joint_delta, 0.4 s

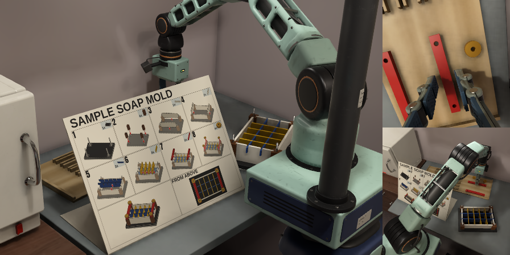R joints 23 61 18 66 -19 56 -98, 645 -147 47, 0 0 -100, 100 7 0, 32. Torso joints 427. Base. Camera -543 996 796, 62 -65 -43, -71 -70 3

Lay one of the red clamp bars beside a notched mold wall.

R499513497502497484502500 B500500500
